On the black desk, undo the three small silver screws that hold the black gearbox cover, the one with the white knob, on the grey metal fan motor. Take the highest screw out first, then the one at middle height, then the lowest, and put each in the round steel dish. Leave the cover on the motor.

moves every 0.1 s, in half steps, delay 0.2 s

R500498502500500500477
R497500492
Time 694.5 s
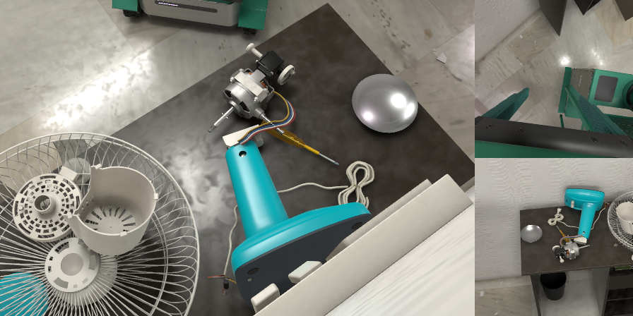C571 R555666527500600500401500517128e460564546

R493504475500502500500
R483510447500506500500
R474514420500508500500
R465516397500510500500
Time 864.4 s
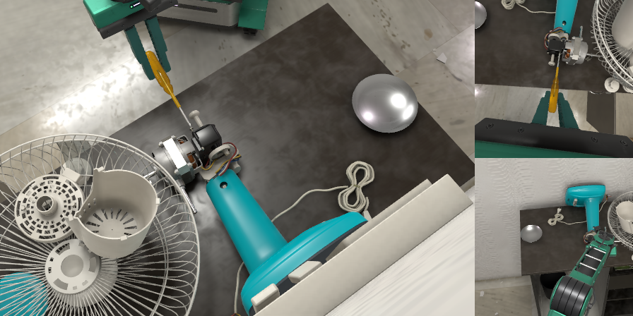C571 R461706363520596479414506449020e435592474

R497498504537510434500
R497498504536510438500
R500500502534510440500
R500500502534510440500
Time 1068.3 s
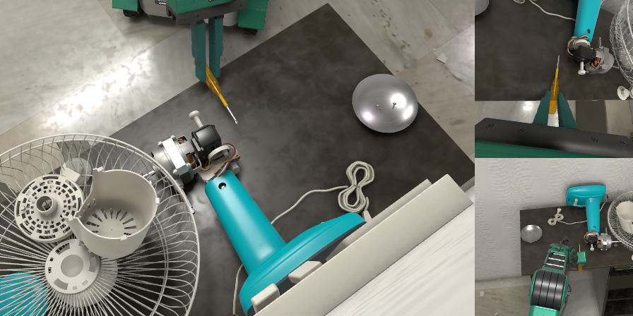C571 R483720367502590456414479454017e454591477

R524512473506498489500
R512510487
hold
R500502500
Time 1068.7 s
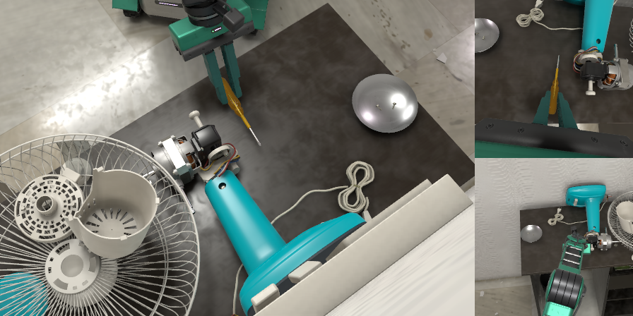C571 R492721358519592465412500452017e448599467

hold
hold
hold
hold
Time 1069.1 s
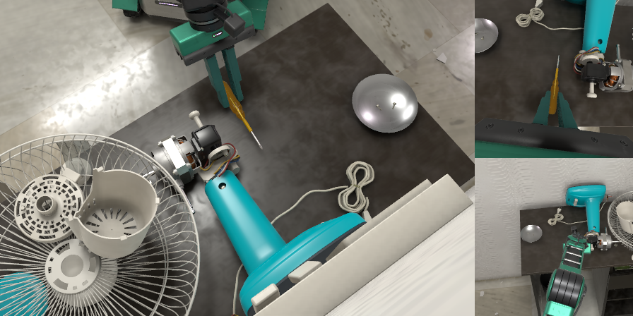C571 R492722357519592465412500452017e448600466

R500498502500500500509
hold
R502500502
R502500502498500500509
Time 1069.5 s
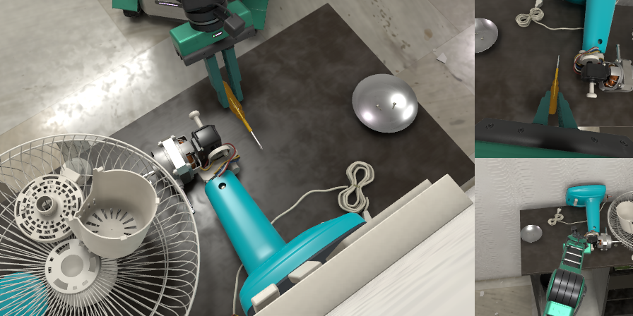C571 R492722357519592465412500452018e448600466

R499502504498500498509
R499504504500500498509
R499506504
R499506504500500500509
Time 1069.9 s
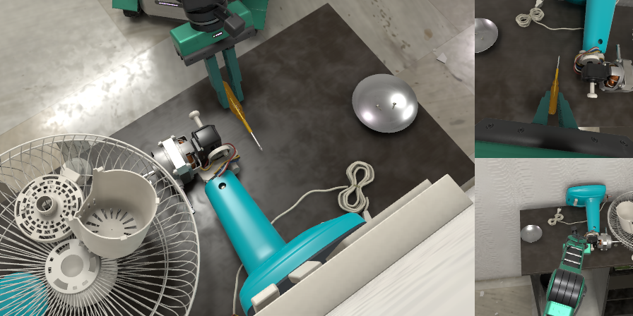C571 R493723357520591464412500452018e448600466

R499506506
R499504504
hold
hold
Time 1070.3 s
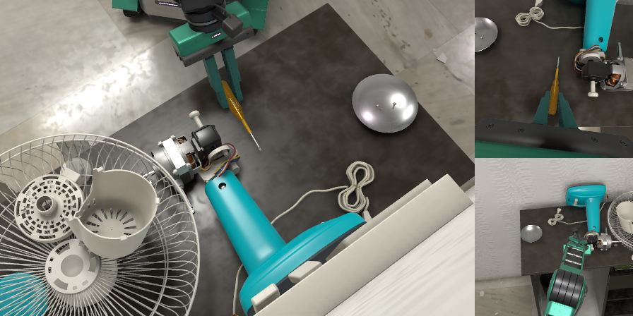C571 R492724358520591464412500452019e448600466

R500502502500500500490
hold
hold
hold
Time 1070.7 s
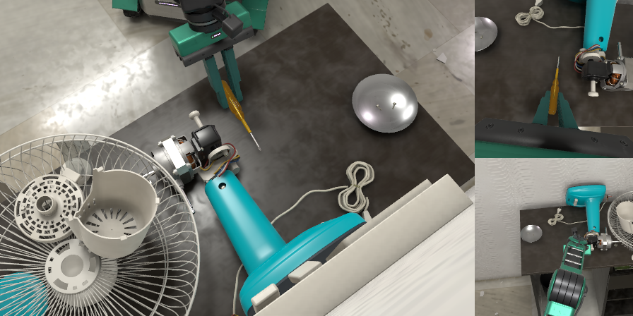C571 R492724358520591464412500452019e448600466

hold
hold
R499492504
R497484506
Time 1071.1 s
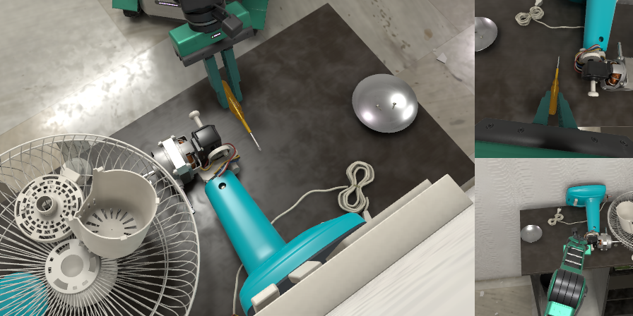C571 R492724358520591464412500452017e448600466

R490476517
R477474533
R459478553503500494500
R446490559508500483500
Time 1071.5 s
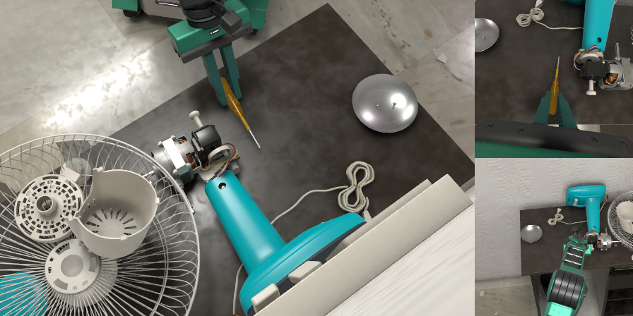C571 R491721360520591464412500452017e446596470

R437498550519500466500
R439500532527500451500
R446498511532500440500
R456494496535500434500
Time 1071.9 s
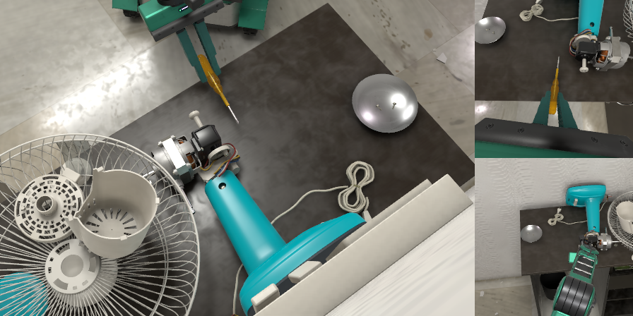C571 R479719371534590472413518453017e427594472

R463496489532498438500
R467496488528498443500
R472496486527500445500
R476494485527500449500
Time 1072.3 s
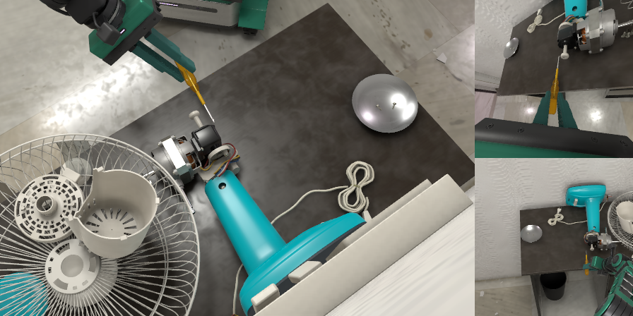C571 R472719370566574490428558462017e403611463

R478496485525500451500
R480496485524500453500
R480496483524500453500
R486496484520500456500
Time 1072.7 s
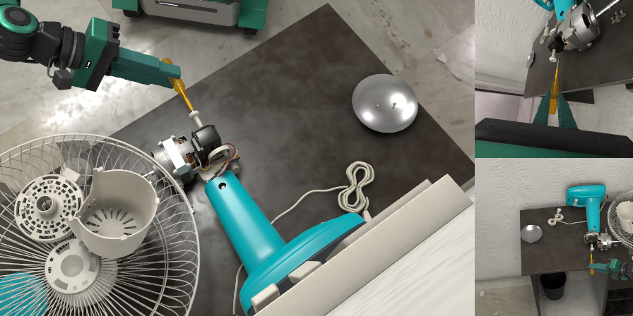C571 R467718367588548502454586476017e382645457

R489500489514502468500
R497498496511502481500
R500496500505500491500
hold
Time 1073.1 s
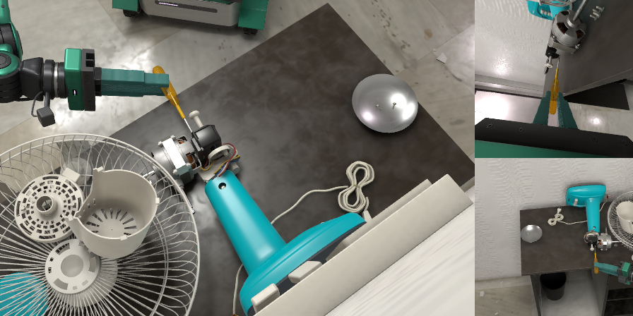C571 R463718363598518507482598491017e377681455

hold
hold
R504496503
R506496503
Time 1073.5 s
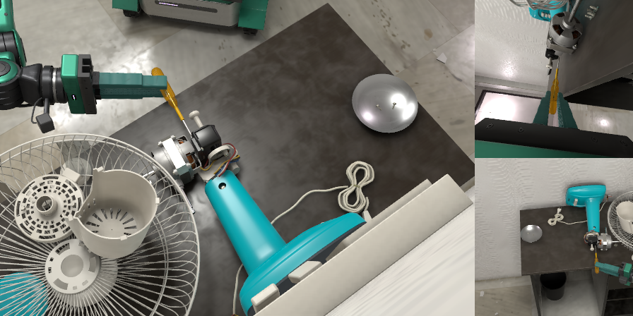C571 R463718362599515507485599493017e377683454

R506496503
R504496503
R504496501
R504496501
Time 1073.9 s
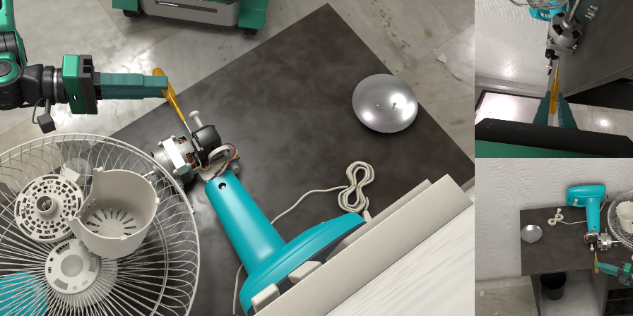C571 R463718362599515507485599493017e377683454

R506496499
R508496497
hold
hold
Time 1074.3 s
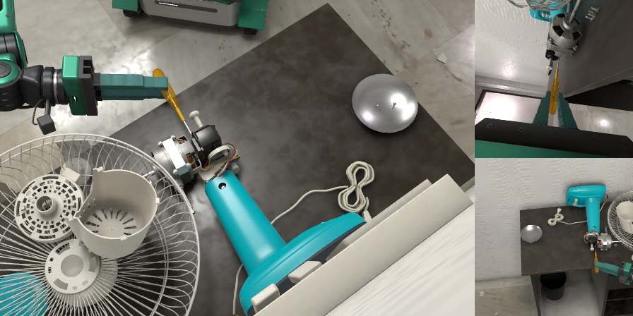C571 R463718362599515508485599492017e378684454

hold
R506496497492502515500
R506496497484502530500
R507496495478502542500
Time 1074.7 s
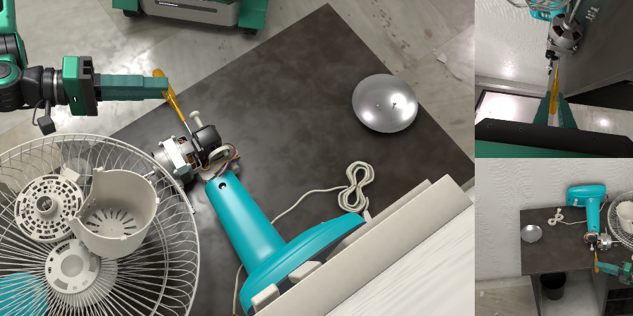C571 R463718362598516508485598492017e378681453

R507498495474502547500
R507498495471502551500
R507498495471502553500
R505496493471500553500
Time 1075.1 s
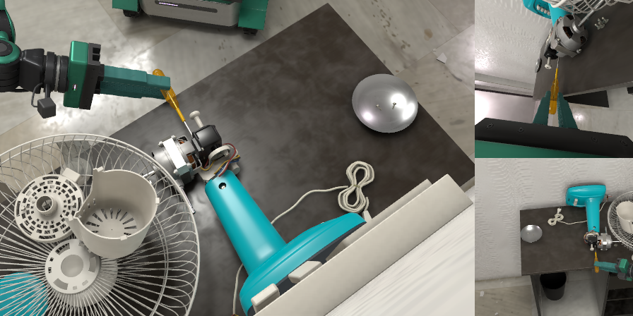C571 R463718361591541504461590479017e381658454

R505498493468500556500
R505498493466500560500
R505498495465502564500e646386527
R505498493463500566500
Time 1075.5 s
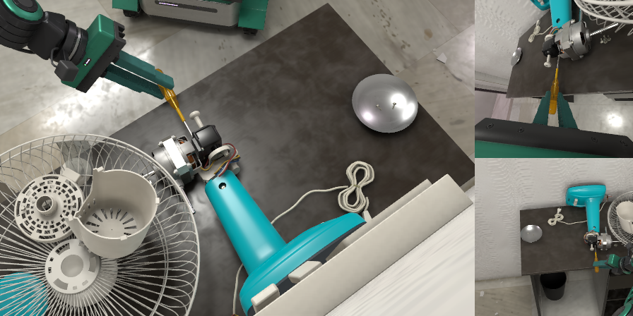C571 R463719361566575490428558461017e407614460

R503496492461498567500
R503496492461498569500
R503494492461498569500
R501494492463498568500
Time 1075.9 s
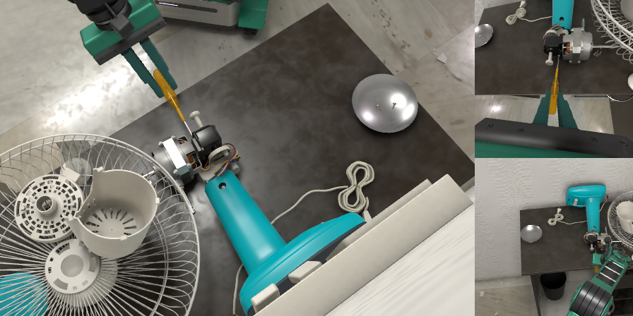C571 R463719361526591468412508453017e438593472

R501494492463498570500
R503494494463498570500
R503494494463498570500
R503494494463498568500
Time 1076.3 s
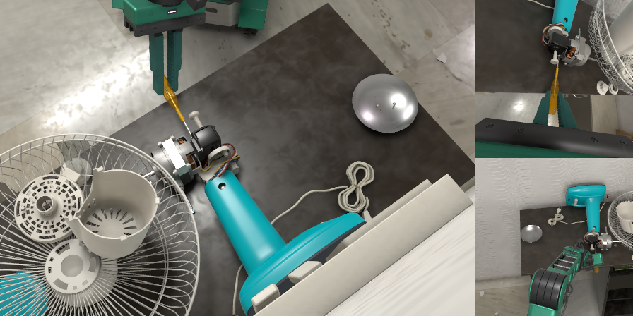C571 R462719361482581444422454459017e466592478

R503494494465496568500
R503494494465496570500
R505492495468498562500
R506494497473498549500
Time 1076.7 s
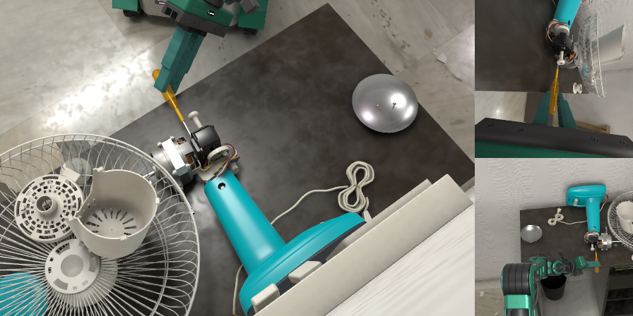C571 R461719361453551428450418474017e488605476

R507494495484496532500
hold
hold
hold
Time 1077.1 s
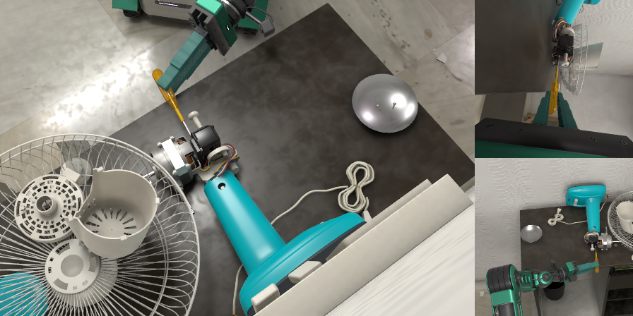C571 R461718360440517422482402492017e509630473

R500496500
R495496505500496498500
R493498507508496485500
R495498507519500466500
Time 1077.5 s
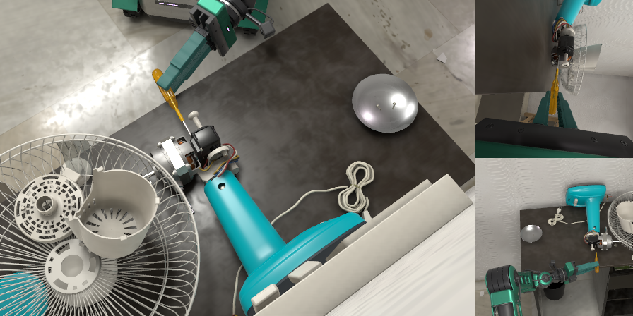C571 R461718360440517421484402492017e509630473

R497500506529502447500e400388505
R501500506537500432500e368374509
R503500506542498425500
R501496504545498419500
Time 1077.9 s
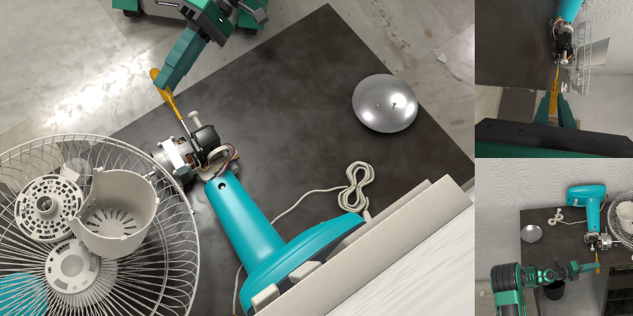C571 R460718361447538424463409481017e497613475

R506496503545498419500
R505496505542498423500
R505496505540498429500
R500496502538498428500
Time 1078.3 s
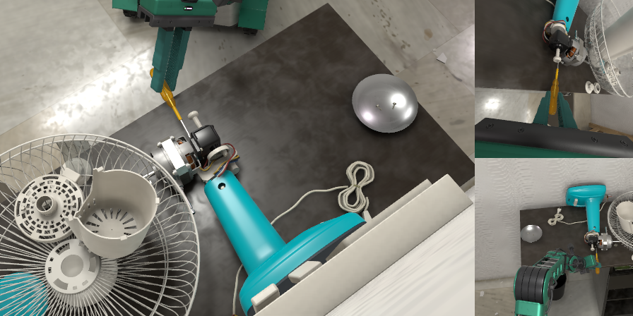C571 R461719362485582445420458457017e458590478

R501498504538498428500
R499498504538498426500
R499498504538498426500
R497498504537500430500
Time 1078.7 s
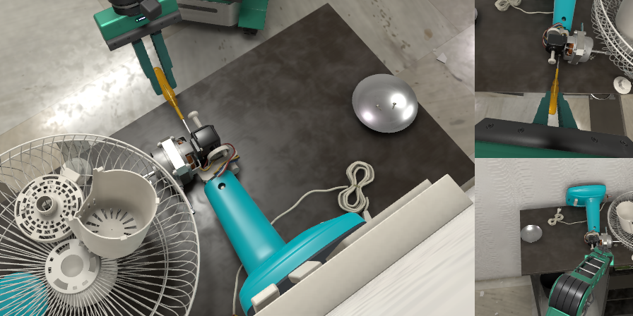C571 R462719362525591467412507453017e436593472

R496498503535500436500
R497498504530500441500
R499498504527500445500
R499500504527500447500
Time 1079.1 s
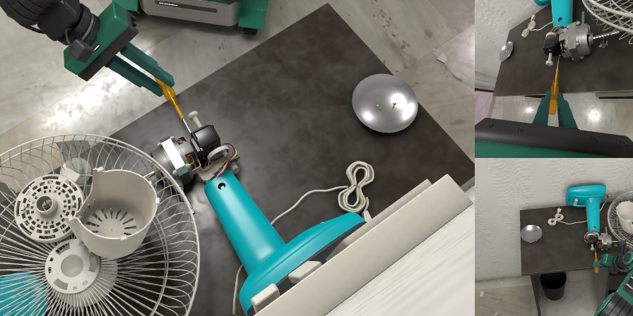C571 R462718362569572492431563463017e397625457

R499500504527500447500
R499500504527500449500
R499500506527500451500
R501502506524502455500
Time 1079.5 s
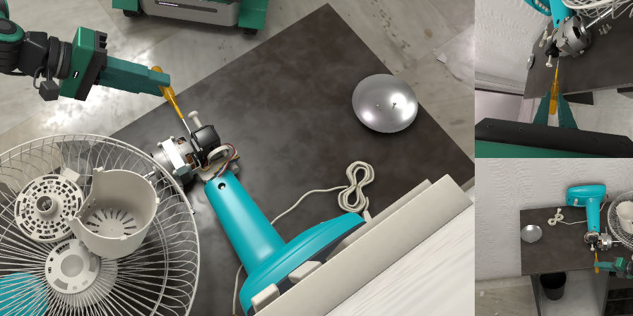C571 R463717362589546503456587476017e383652454

R501500504516502468500
R504500503
R506498503
hold
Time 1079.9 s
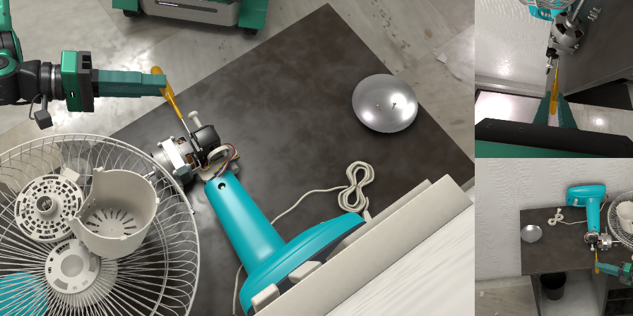C571 R462718362598517507484598491017e378682454

hold
hold
hold
R502496502500496500500
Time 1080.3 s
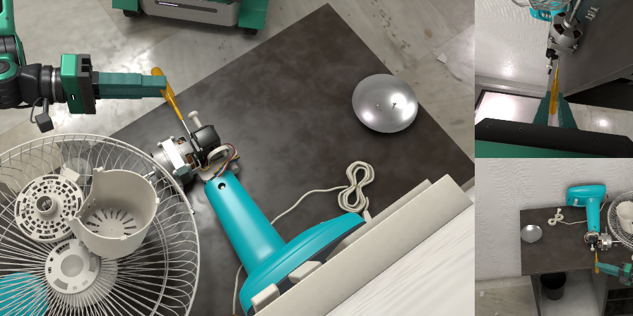C571 R463718362598516507485599492017e379684453

R502496502500494500500
hold
R503496504
R506496503
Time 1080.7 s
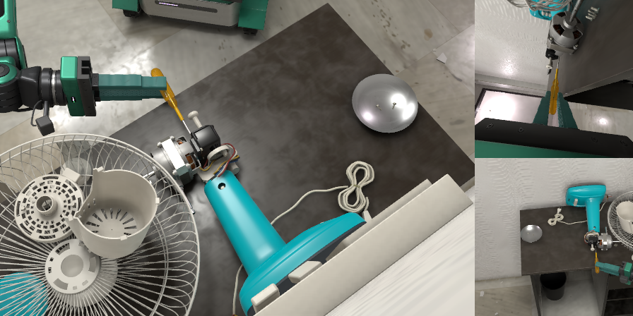C571 R463718362598516510485599492017e381686452

R506496501
R508496501
R508496499
hold
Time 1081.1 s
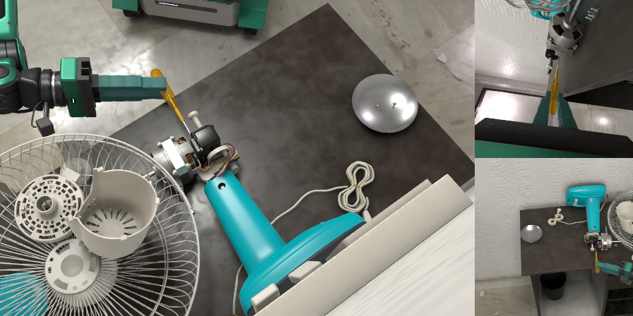C571 R463718361598516510485599492017e381687452

hold
R510494501
hold
hold
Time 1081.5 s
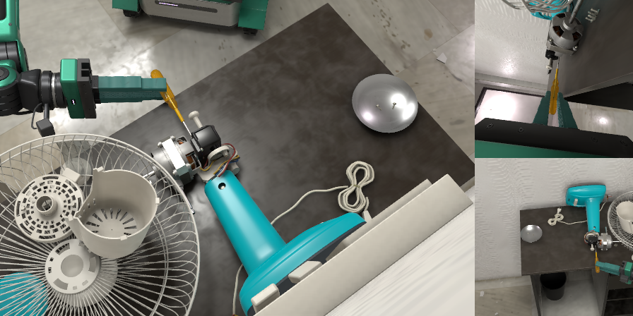C571 R463718361598515510485599492017e382688452

R508496501500500500500
hold
hold
R510496499492502515500
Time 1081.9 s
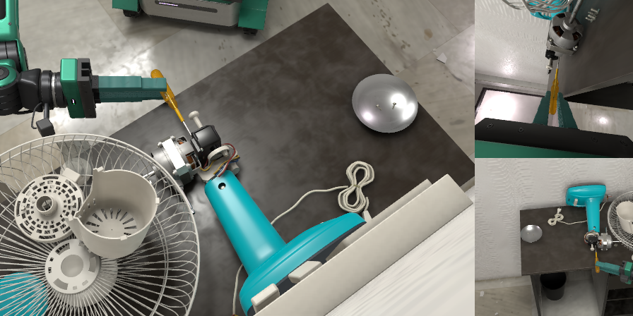C571 R463718361598516510485599492017e382687452

R510496499484502530500
R510496497478502542500
R508498497474500545500
R508498497473500549500
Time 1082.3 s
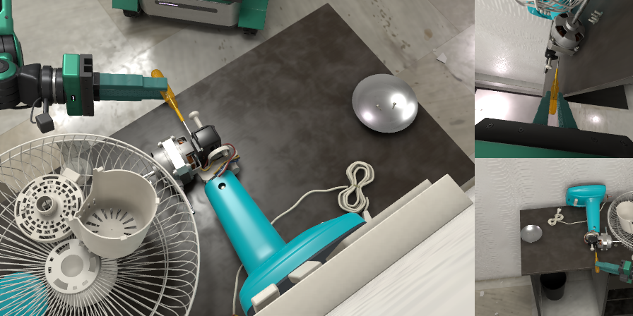C571 R463718361596526509476596487017e381678452

R508498497473500549500
R506498497473500551500
R507498495471500553500
R507498495470500557500
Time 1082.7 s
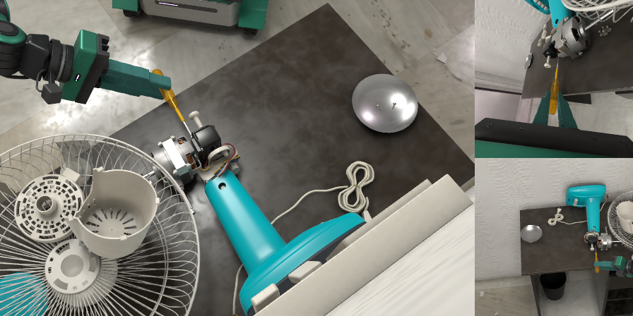C571 R463718361580560499443576469017e395634454

R505498495468500560500
R505498495465500564500
R503498492463500568500e648422540
R503498494463498568500e632448538
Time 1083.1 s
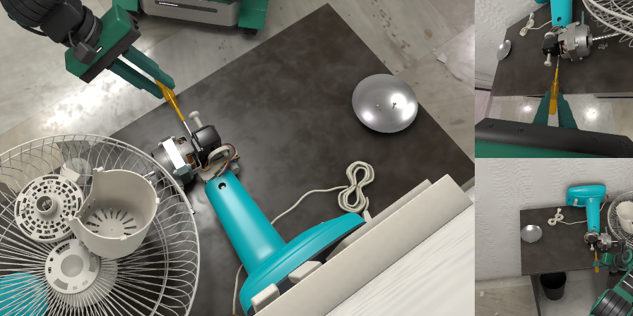C571 R463719361551584483419540457017e425603464

R501496494463498568500e633470532
R501496494463498568500e637494520
R501496494463498570500
R501496494463498570500
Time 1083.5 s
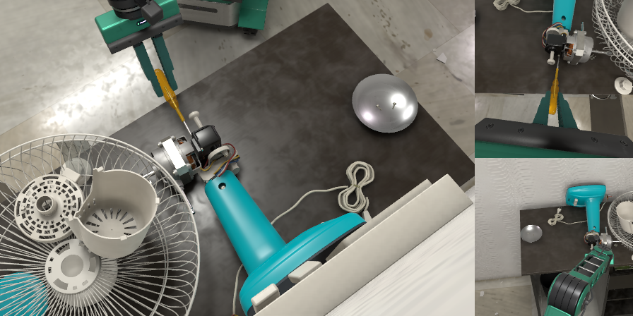C571 R463719361513592462412493453017e445592474

R503494494463498570500
R503494494465498568500
R503494494465498570500
R503494494465498570500
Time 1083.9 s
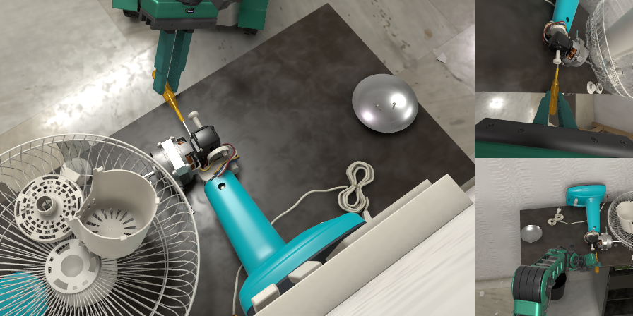C571 R462719361467570437432436465017e481598479

R503492496465498568500
R503492496472496557500
R504494497480496542500
R504494497489496523500
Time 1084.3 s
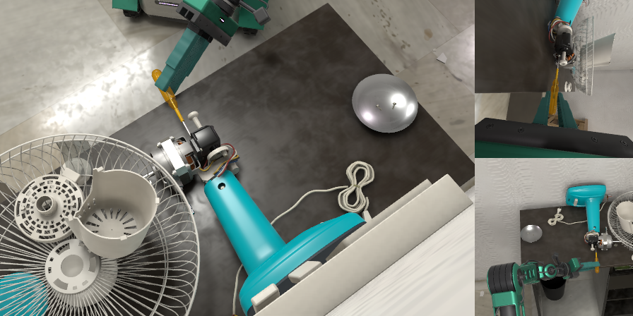C571 R461718360443535425466408483017e504618477

hold
hold
hold
R502498500
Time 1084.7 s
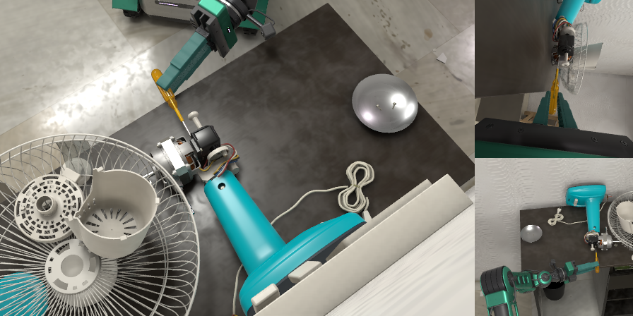C571 R461718360439517423484402491017e513631476

R497498506500498498500
R495498507508498485500
R495498509519500466500
R497498506529500447500e403384501
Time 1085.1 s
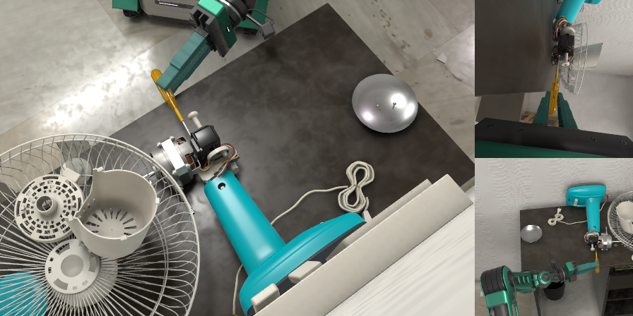C571 R461718361440517422483402491017e513631476

R501500504537500432500e370374503
R503500504540500427500
R501496504542500423500
R506496503542498425500
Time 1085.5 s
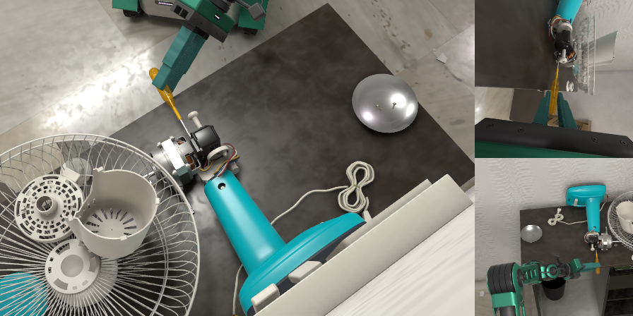C571 R460719361454556431446421472017e486600480

R502494502540498425500
R504496503538498428500
R499496504535498430500
R501496504535498432500
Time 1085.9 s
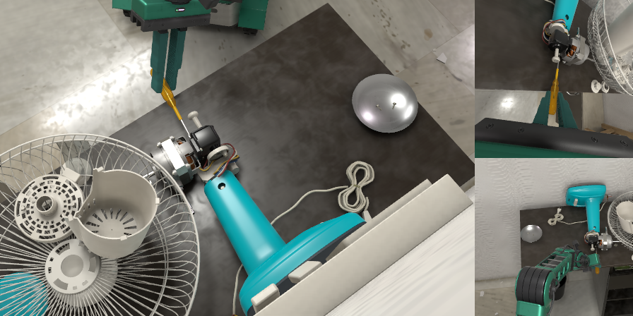C571 R461719362493587452416469456017e456590477

R501498504535498432500
R501498504537498432500
R497498504537500430500
R496498503533500436500
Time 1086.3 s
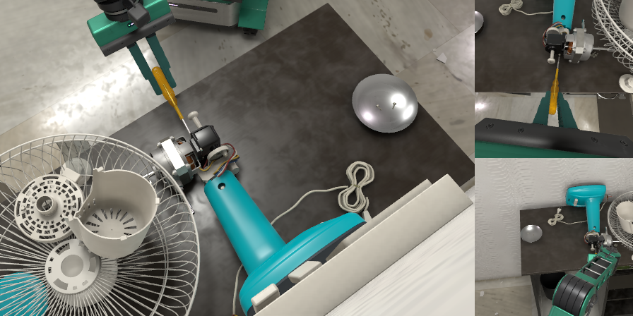C571 R462719362531591473413516453017e435596469

R496500503530500441500
R499498504527500445500
R498500502527500445500
R499498504527500447500
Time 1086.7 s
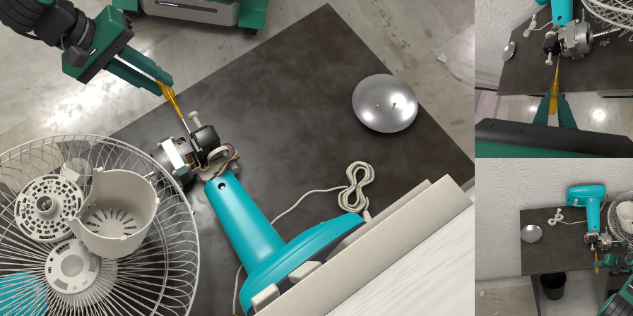C571 R463718363568573493431561463017e403620457

R499502504527500449500e432724479
R499500504527502451500e457714490
R499498504524502453500e487700492
R501498504522500458500
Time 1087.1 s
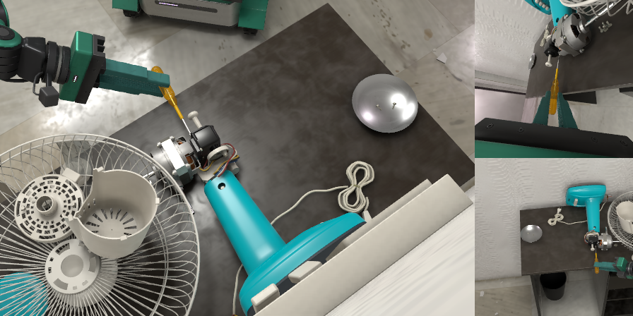C571 R463718362592539506463591480017e380666453

R501500504513500476500
R503498504
R506494503
R506498503500500500500
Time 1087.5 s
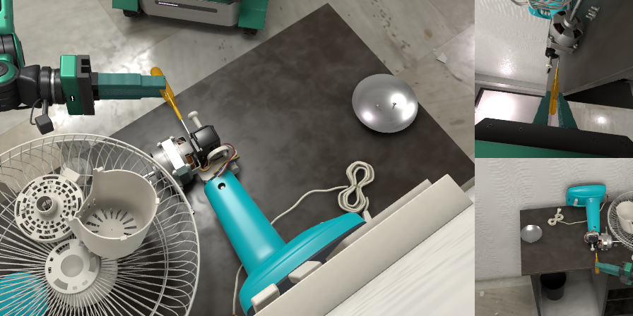C571 R462718362598516510484598492017e379684453

R504498503
hold
hold
hold
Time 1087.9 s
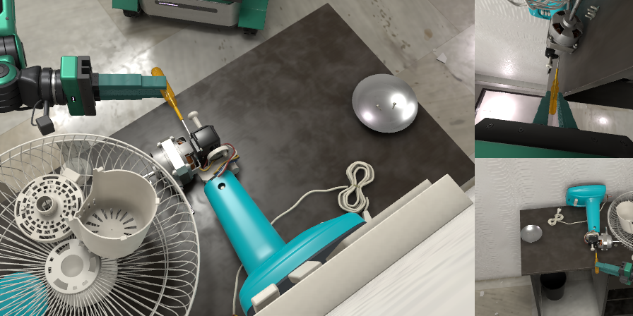C571 R462718362598516509485599492017e379685453

R501494504500498500500
R500494502500496500500
hold
R504496503
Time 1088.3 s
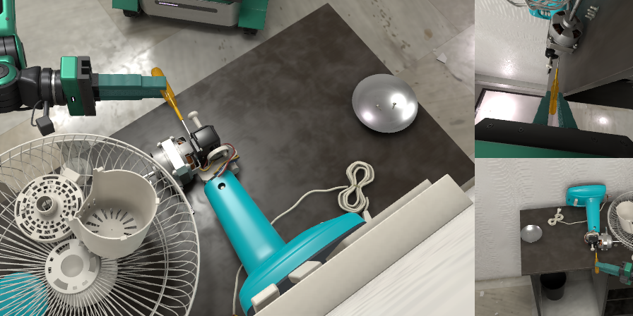C571 R462718362598516510485599493017e380685453

hold
R504496503
R504496501
R508496499
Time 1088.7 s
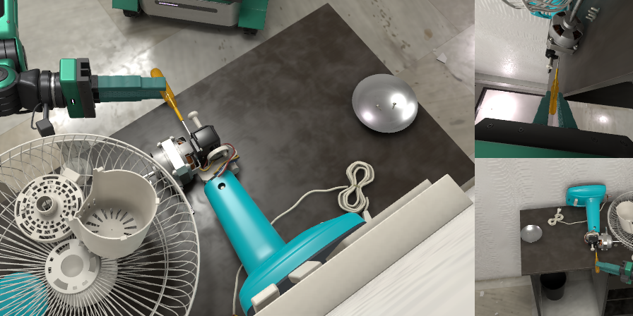C571 R462718361598516511485599493017e381687452

hold
R506496501498500500500
hold
hold
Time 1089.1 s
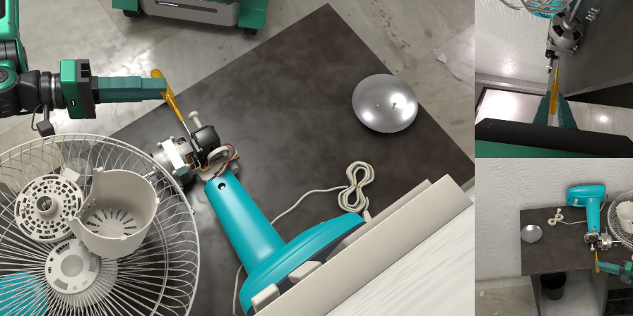C571 R463718361598516512485599492017e382687452

hold
R508494499492502515500
R508496499484502528500
R508496497478502542500
